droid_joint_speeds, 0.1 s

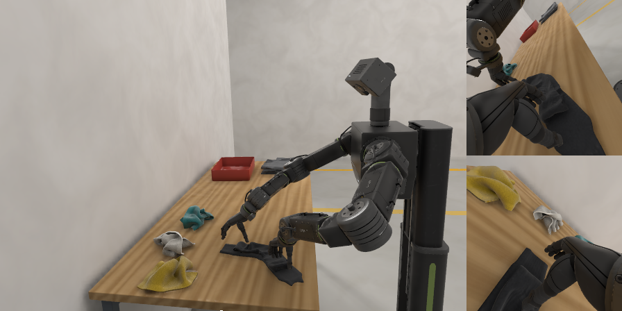R joints 62 7 -84 74 24 -76 81, 585 38 52, 3 -1 -100, 99 -13 3, 81, tips 13 -11 103, 18 90 104, 3 90 105, -11 90 102, -24 88 86. L joints 53 71 -87 124 65 -33 -6, 381 183 52, 1 -2 -100, -49 87 -3, 66, tips 12 0 104, 18 -78 105, 4 -79 105, -11 -79 102, -23 -80 90. Torso joints 751. Base. Camera 302 1256 676, 21 -95 -22, -98 -20 -6

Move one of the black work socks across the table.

[0.06, 0.22, 0.02, 0.30, 0.10, 0.00, -0.15, 0.00, 0.000, 0.000, 0.000, 0.000, 0.000, 0.000, 0.000, 0.000, 0.000, 0.000, 0.000, 0.000, 0.000, 0.000, 0.000, -0.01, 0.00, 0.01, 0.00, -0.01, 0.00, 0.01, 0.18, 0.000, 0.000, 0.000, 0.000, 0.000, 0.000, 0.000, 0.000, 0.000, 0.000, 0.000, 0.000, 0.000, 0.000, 0.000, 0.001, 0.000, 0.000, 0.00]
